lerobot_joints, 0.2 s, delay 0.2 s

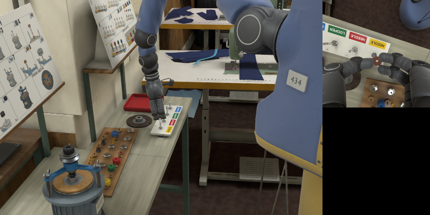R joints 15 125 -92 121 -21 8 36, 49 -774 85, -11 8 -99, 62 78 0, 8, tips 0 -16 159, 15 15 161, -15 14 160. Torso joints 746. Base. Camera 1063 538 936, -55 -71 -44, -78 63 -4
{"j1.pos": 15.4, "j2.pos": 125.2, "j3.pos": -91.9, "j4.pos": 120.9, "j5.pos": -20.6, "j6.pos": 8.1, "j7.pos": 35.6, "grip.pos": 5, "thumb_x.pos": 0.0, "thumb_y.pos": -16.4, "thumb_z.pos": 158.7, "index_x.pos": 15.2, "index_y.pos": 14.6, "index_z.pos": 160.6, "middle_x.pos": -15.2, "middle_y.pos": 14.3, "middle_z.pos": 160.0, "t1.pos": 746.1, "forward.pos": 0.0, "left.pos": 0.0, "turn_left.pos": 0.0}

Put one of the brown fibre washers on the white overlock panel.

{"j1.pos": 15.3, "j2.pos": 124.6, "j3.pos": -92.9, "j4.pos": 120.4, "j5.pos": -19.9, "j6.pos": 7.7, "j7.pos": 34.2, "grip.pos": 0, "thumb_x.pos": 0.0, "thumb_y.pos": -12.9, "thumb_z.pos": 156.8, "index_x.pos": 15.2, "index_y.pos": 11.9, "index_z.pos": 159.0, "middle_x.pos": -15.2, "middle_y.pos": 12.8, "middle_z.pos": 159.1, "t1.pos": 746.1, "forward.pos": 0.0, "left.pos": 0.0, "turn_left.pos": 0.0}
